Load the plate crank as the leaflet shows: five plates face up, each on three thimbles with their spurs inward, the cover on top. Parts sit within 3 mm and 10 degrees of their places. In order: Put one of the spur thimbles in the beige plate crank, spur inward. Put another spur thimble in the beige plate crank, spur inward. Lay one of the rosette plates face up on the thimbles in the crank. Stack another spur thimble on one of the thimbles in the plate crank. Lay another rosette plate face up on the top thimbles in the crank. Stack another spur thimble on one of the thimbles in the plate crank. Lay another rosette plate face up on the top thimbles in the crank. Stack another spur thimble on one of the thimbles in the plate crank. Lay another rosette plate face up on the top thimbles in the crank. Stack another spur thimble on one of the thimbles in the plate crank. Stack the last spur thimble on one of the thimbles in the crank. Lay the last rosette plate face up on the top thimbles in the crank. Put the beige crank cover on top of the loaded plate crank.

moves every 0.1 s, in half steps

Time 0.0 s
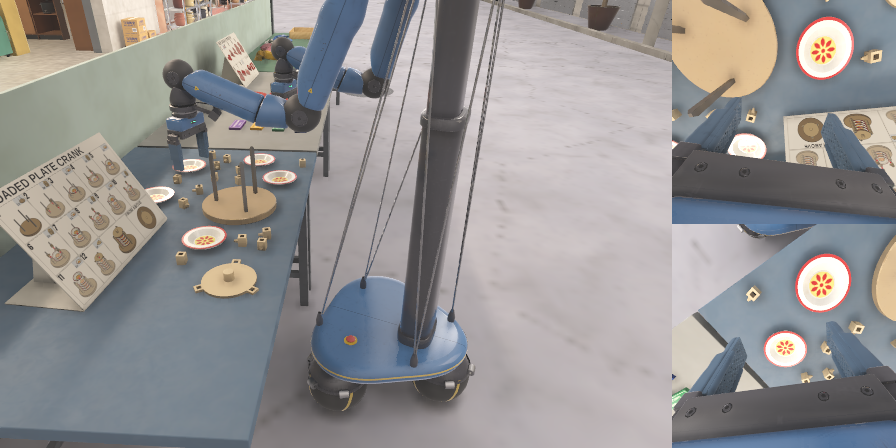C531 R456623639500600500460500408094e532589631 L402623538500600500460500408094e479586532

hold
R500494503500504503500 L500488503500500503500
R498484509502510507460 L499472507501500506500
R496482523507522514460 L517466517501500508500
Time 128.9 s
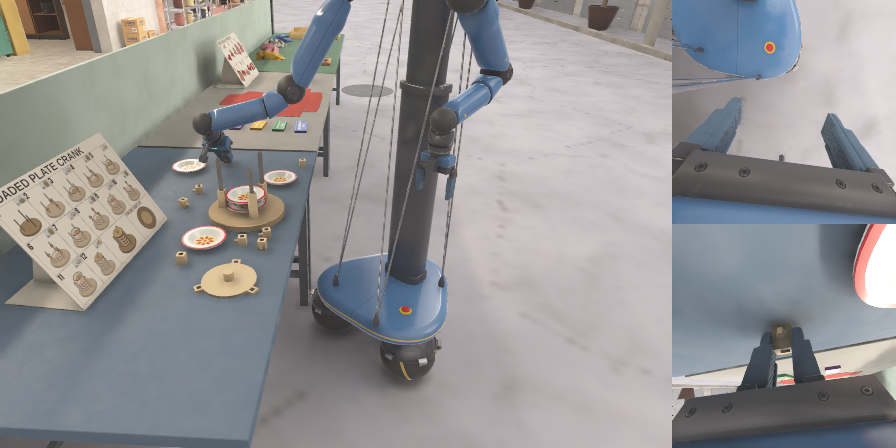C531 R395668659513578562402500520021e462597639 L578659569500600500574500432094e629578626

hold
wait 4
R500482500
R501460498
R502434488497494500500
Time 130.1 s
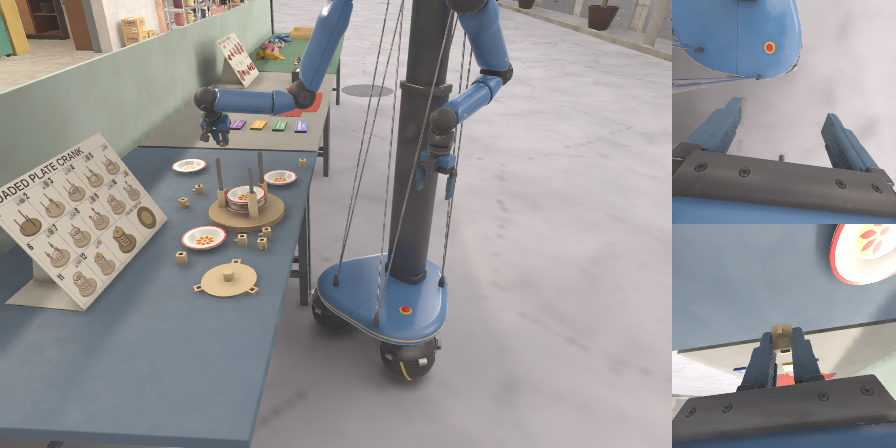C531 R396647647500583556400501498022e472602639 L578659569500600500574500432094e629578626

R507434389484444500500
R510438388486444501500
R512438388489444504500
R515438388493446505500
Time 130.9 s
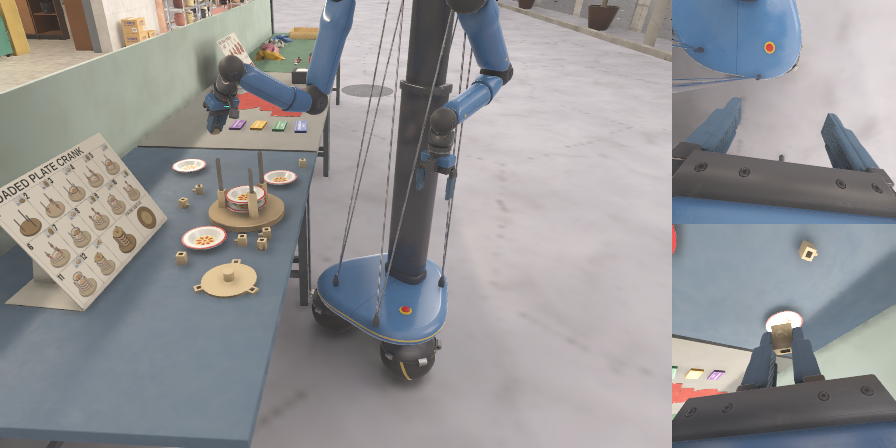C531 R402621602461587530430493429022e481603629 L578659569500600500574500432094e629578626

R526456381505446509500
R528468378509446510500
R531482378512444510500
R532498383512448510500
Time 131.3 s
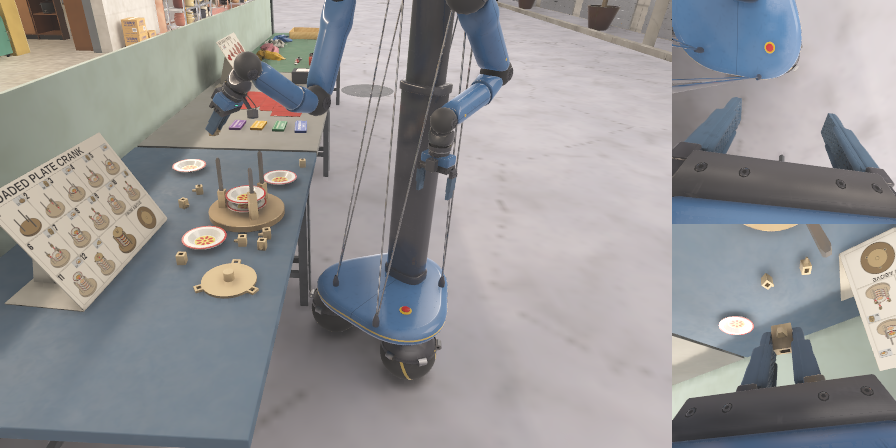C531 R409612572444582513470495405022e484601621 L578659569500600500574500432094e629578626

R529512399512456510500
R519524433509470508500
R510530466505484504500
R503522490
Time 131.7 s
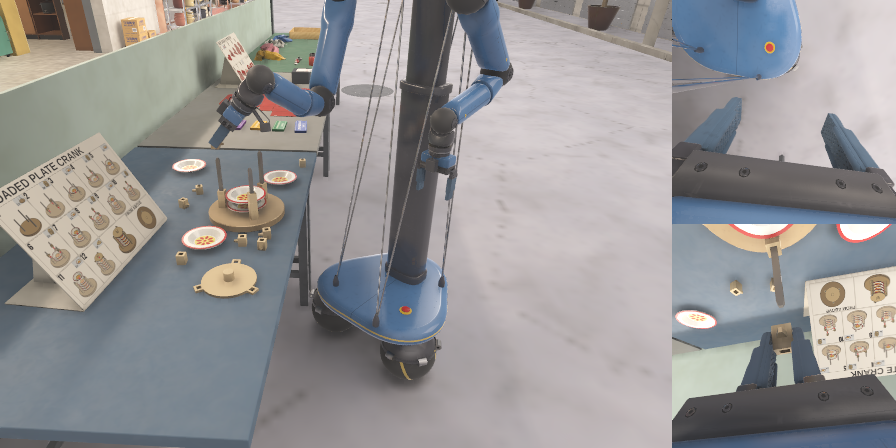C531 R413616557437578506492501400022e487601618 L578660569500600500574500432094e629578626

hold
hold
hold
R499514502
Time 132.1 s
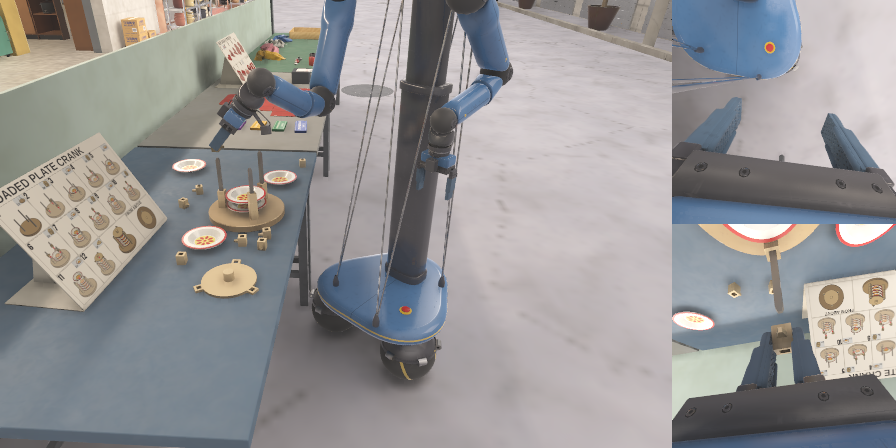C531 R413618557437578505493501400022e487601618 L578659569500600500574500432094e629578626

R499526502
R499528502497498500500
R499526502
R500526500500500500500
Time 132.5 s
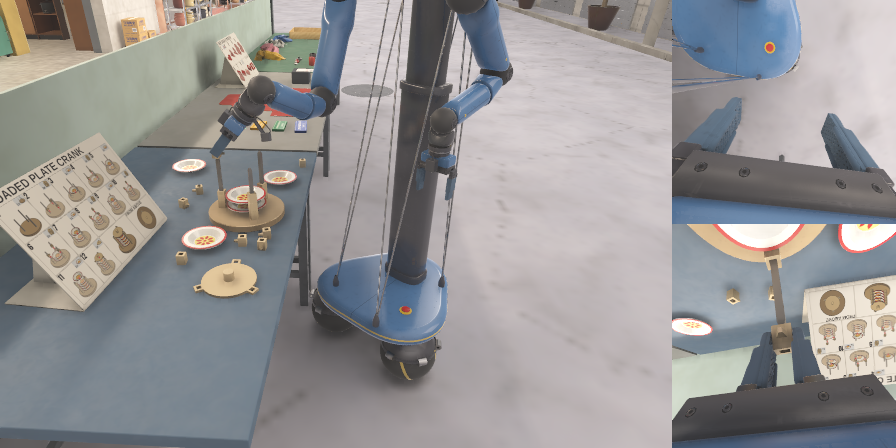C531 R413623557437578503494500400022e488602621 L578659569500600500574500432094e629578626

R501528498
R500542500
R499560502
R499572502
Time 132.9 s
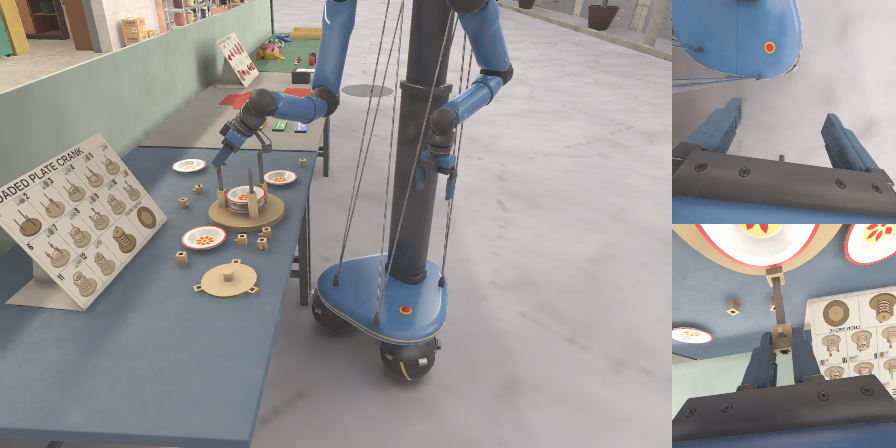C531 R413633557437578504494500400022e489603622 L578659569500600500574500432094e629578626

R500572500
R500560500
R500544500
R500530500
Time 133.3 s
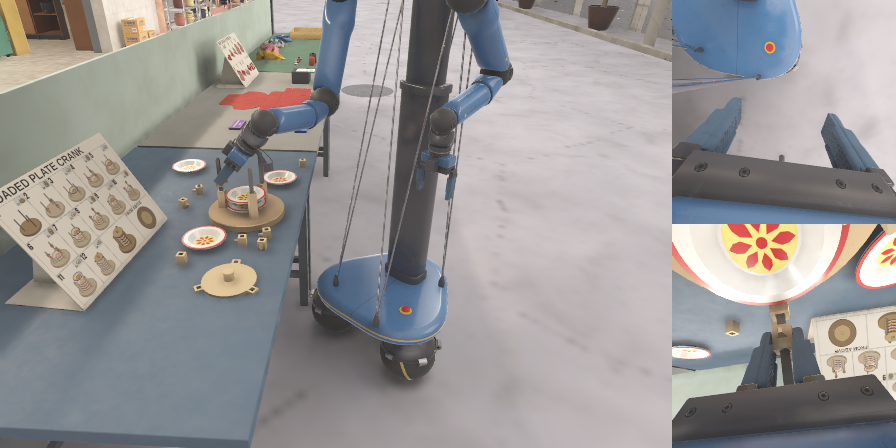C531 R413646557437578504494500400022e490603624 L578659569500600500574500432094e629578626

R500520500500500500514
R499512502500500500509
hold
hold
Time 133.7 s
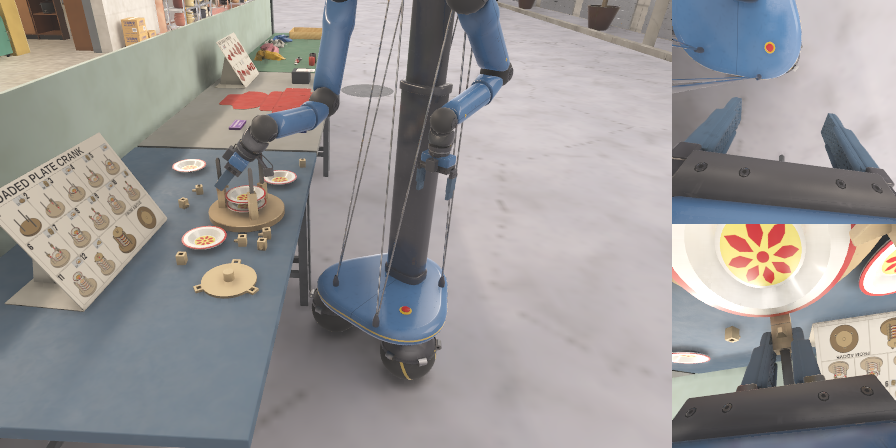C531 R413649557437578504494500400022e490603624 L578659569500600500574500432094e629578626

hold
hold
hold
hold
hold
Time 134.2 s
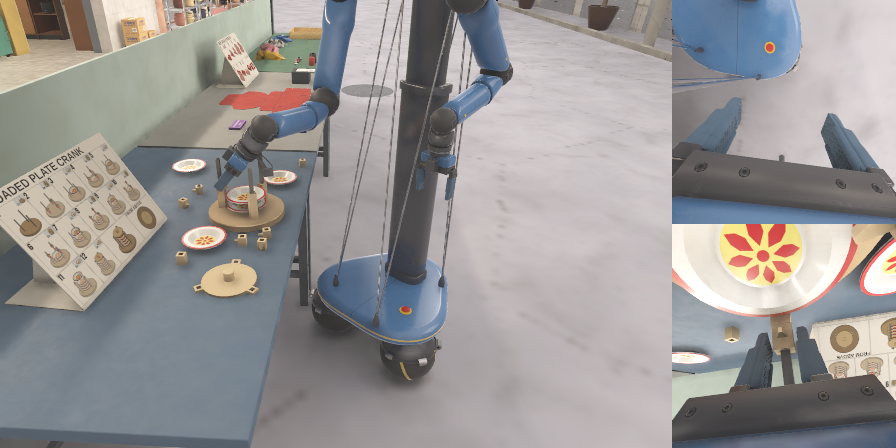C531 R413649557437578504494500400031e490603624 L578659569500600500574500432094e629578626

hold
hold
R501482498
R500462500
R500434500
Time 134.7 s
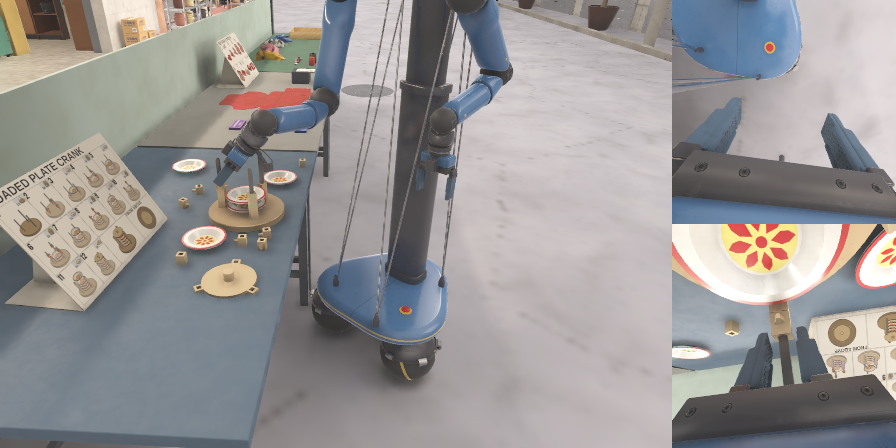C531 R413643557437578504494500400031e490603624 L578659569500600500574500432094e629578626

R500410500
R500392500
R493390505500498500504
R468418533499494502500
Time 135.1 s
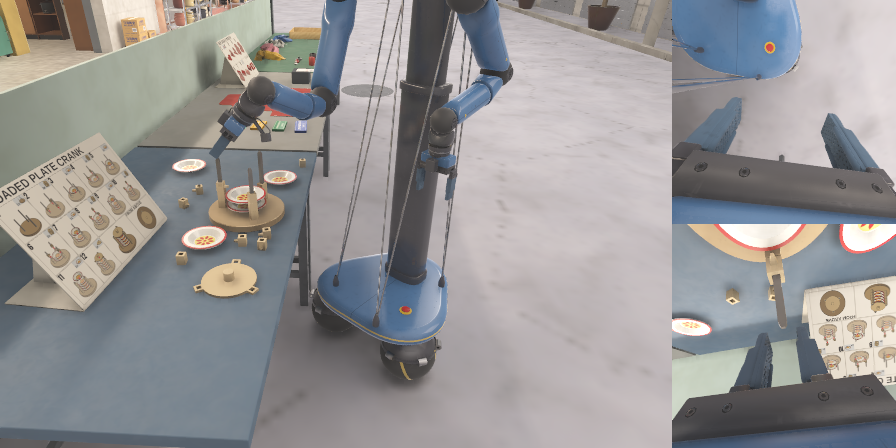C531 R412621558437578502495499400031e488602621 L578659569500600500574500432094e629578626

R443460562499488502500
R433512574500484503500
R435552576502482501500
R443578569503482500500
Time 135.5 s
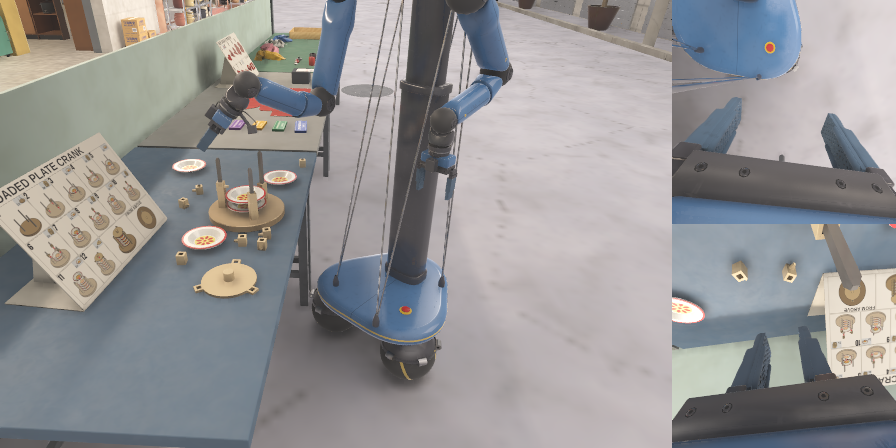C531 R398626574437577495508500400035e488605630 L578659569500600500574500432094e629578626

R452590561501482498500
R457598555500482500500
R461598551500482500500
R469598544500484500500
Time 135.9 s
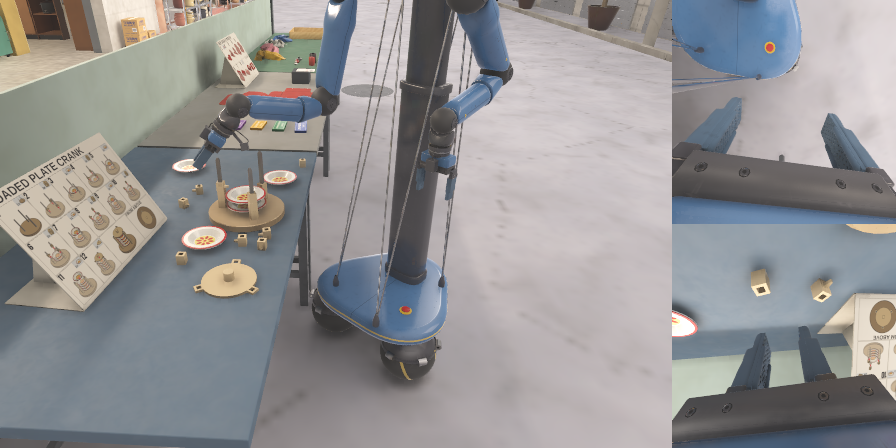C531 R388646585439578487521500402035e490606638 L578659569500600500574500432094e629578626

R475592536500488500500
R486572523500492500500
R494546511
R499524502
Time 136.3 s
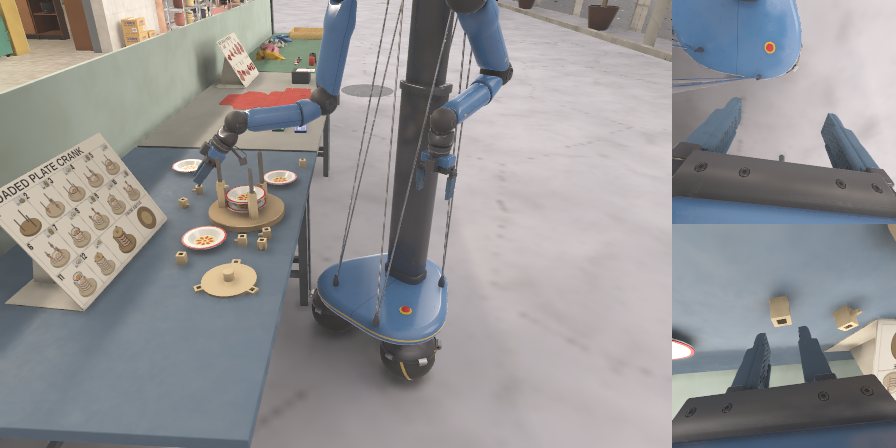C531 R386660590440578484526500403035e490606640 L578659569500600500574500432094e629578626

hold
hold
hold
R502516501
R502530501
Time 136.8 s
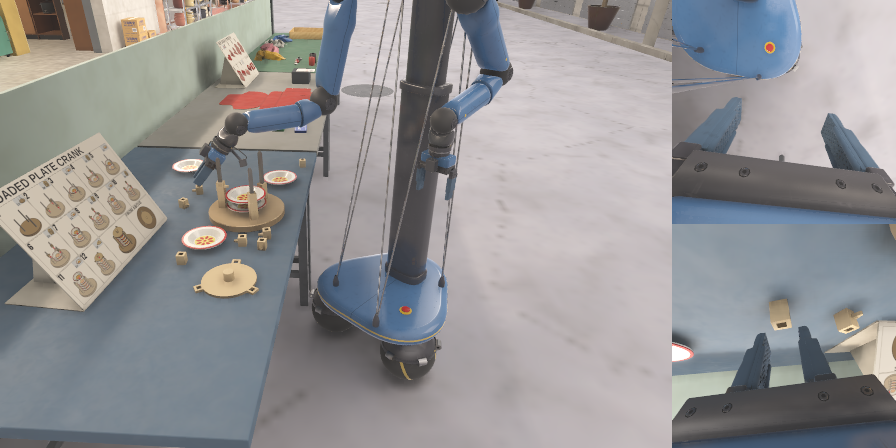C531 R386662590439578484526500403035e489606640 L578659569500600500574500432094e629578626

R500532500
R501528498
R501520498
R500512500
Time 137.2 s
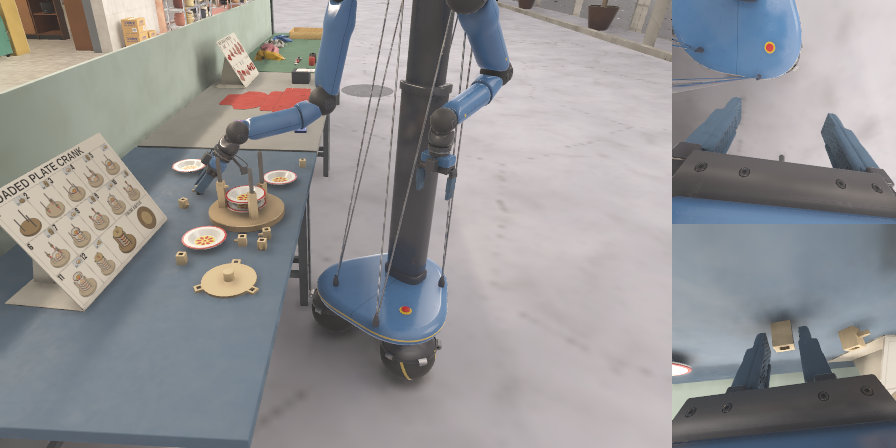C531 R386668589439578484526500403035e489606639 L578659569500600500574500432094e629578626

hold
hold
R500500500500500500481
hold
hold
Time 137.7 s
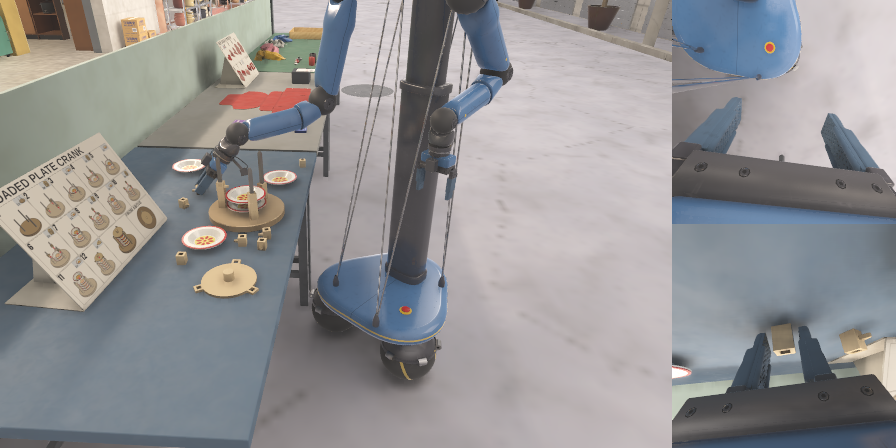C531 R386669589439578484526500403035e488606639 L578659569500600500574500432094e629578626

hold
hold
hold
hold
R500498500500500500493
R500498500500500500504
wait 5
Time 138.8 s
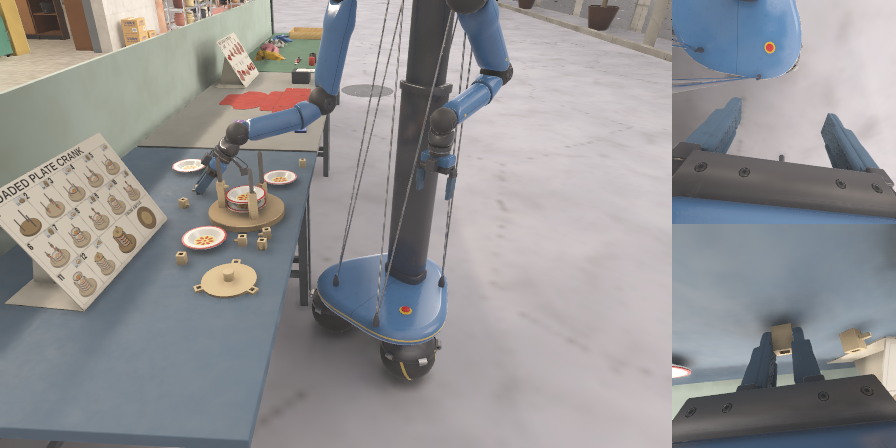C531 R386669589439578484526500403022e488606639 L578659569500600500574500432094e629578626

R500482500
R503458500500498500500
R510428498500496500500
R522404492500492500500
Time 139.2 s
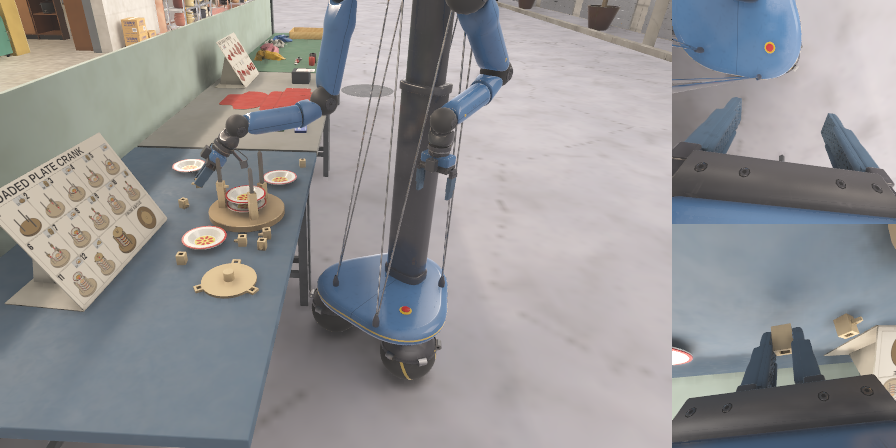C531 R387660589440578483527500404022e490607640 L578659569500600500574500432094e629578626

R544394482501482498500
R564396473503472497500
R578398469501466498500
R585402467501464498500
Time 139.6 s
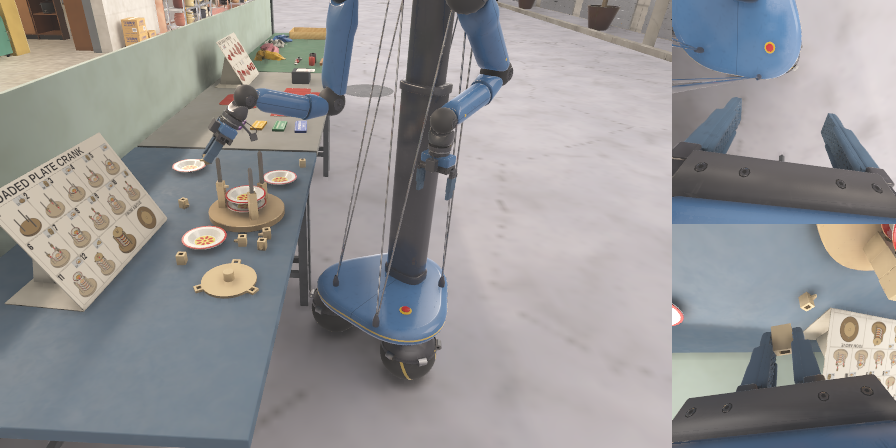C531 R399637584444579473544501410022e497608644 L578659569500600500574500432094e629578626

R589406465498464499500
R592410464498464499500
R600420464500464500500
R609432463497462500500
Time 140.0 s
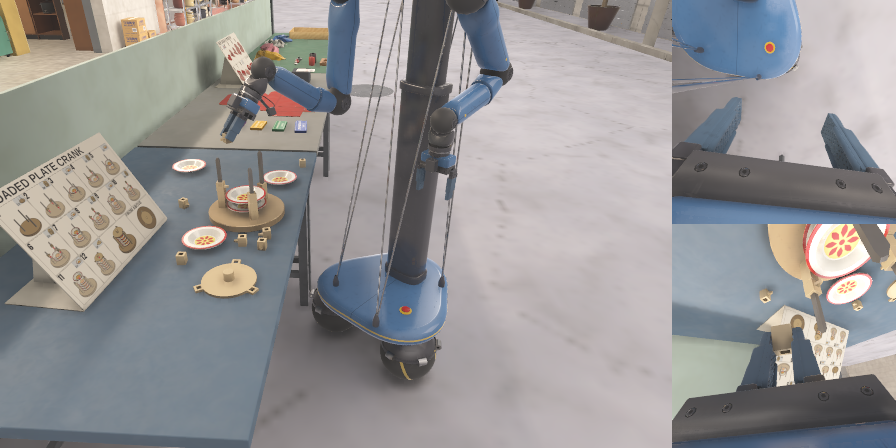C531 R420617577453579459566501425022e502608646 L578659569500600500574500432094e629578626

R610464464497462500500
R605494468497464500500
R573520478498476499500
R536532488500488500500
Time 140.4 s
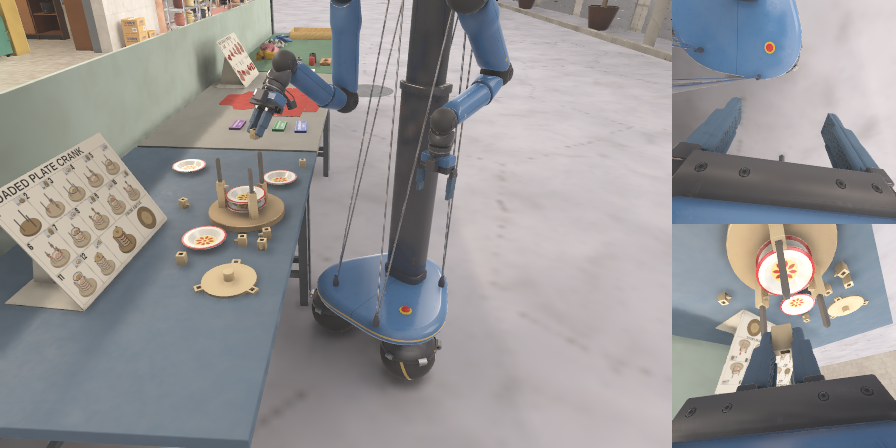C531 R441615571464578448582500443022e508608653 L578659569500600500574500432094e629578626

R512524495
hold
hold
hold
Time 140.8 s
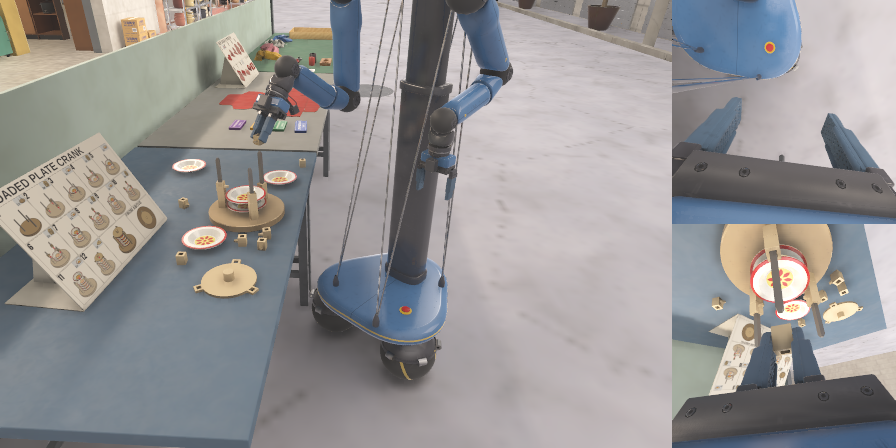C531 R442618570465578448583500445022e510608655 L578659569500600500574500432094e629578626

R500514500
R500526500498500499500
R500528500
R500526500
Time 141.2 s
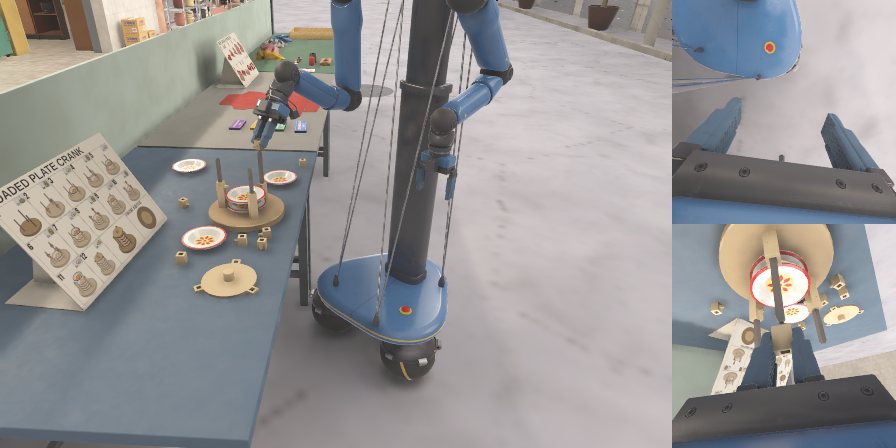C531 R442622570465578447583499445022e511607656 L578659569500600500574500432094e629578626

R502526501
R502528501
R501542498
R500558500
